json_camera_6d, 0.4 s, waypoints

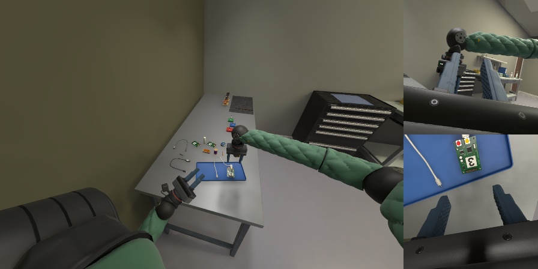R 199 162 831, -1 81 59, 99 9 -11, 62. L -11 175 606, 72 -69 11, 58 49 -65, 31. Camera 785, 0 -81 -59
{"right": {"position": [0.199, 0.162, 0.831], "rotation": [0.136, -0.583, 0.801, 0.991, 0.086, -0.106], "gripper": 0.062}, "left": {"position": [-0.011, 0.175, 0.606], "rotation": [-0.395, -0.529, -0.751, 0.576, 0.494, -0.651], "gripper": 0.031}}

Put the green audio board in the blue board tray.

{"right": {"position": [0.200, 0.158, 0.828], "rotation": [0.136, -0.582, 0.802, 0.991, 0.081, -0.110], "gripper": 0.062}, "left": {"position": [-0.011, 0.175, 0.606], "rotation": [-0.395, -0.535, -0.747, 0.568, 0.497, -0.656], "gripper": 0.031}}
